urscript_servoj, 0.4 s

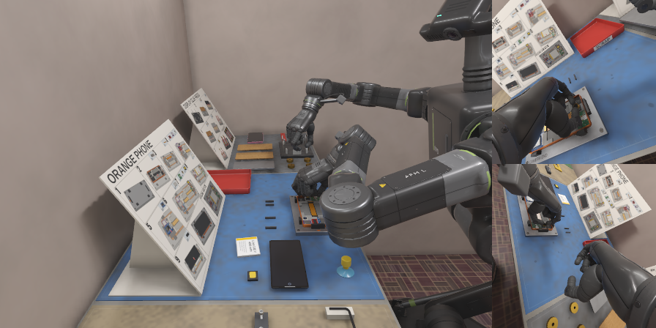R joints 95 57 -74 114 93 -65 0, 479 -158 107, 0 0 -100, 55 83 0, 15, tips 17 26 107, 17 68 108, 6 44 74, -10 40 66, -21 39 59. L joints 81 23 -82 126 33 -108 102, 448 30 24, 12 -7 -99, -97 -21 -10, 1, tips 18 -35 107, 19 -57 108, 6 -44 63, -10 -43 56, -22 -41 51. Torso joints 182. Base. Camera 399 875 470, 25 -90 -37, -97 -25 -5
servoj([1.6570, 0.9996, -1.2999, 1.9829, 1.6153, -1.1266, -0.0063]) # right
rq_move(216) # right
set_thumb([0.017, 0.026, 0.107]) # right
set_index([0.017, 0.068, 0.108]) # right
set_middle([0.006, 0.044, 0.074]) # right
set_ring([-0.010, 0.040, 0.066]) # right
set_little([-0.021, 0.039, 0.059]) # right
servoj([1.4161, 0.4073, -1.4281, 2.1940, 0.5717, -1.8883, 1.7888]) # left
rq_move(252) # left
set_thumb([0.018, -0.035, 0.107]) # left
set_index([0.019, -0.057, 0.108]) # left
set_middle([0.006, -0.044, 0.063]) # left
set_ring([-0.010, -0.043, 0.056]) # left
set_little([-0.022, -0.041, 0.051]) # left
set_torso([0.182])
set_base([0.000, 0.000, 0.0000])

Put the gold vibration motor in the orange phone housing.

rq_move(214) # right
set_thumb([0.017, 0.026, 0.106]) # right
set_ring([-0.010, 0.041, 0.066]) # right
servoj([1.4031, 0.4094, -1.4412, 2.1920, 0.5529, -1.8789, 1.7930]) # left
rq_move(255) # left
set_thumb([0.019, -0.042, 0.103]) # left
set_index([0.020, -0.051, 0.105]) # left
set_middle([0.006, -0.045, 0.063]) # left
set_little([-0.021, -0.041, 0.051]) # left
set_base([0.000, 0.000, 0.0002])
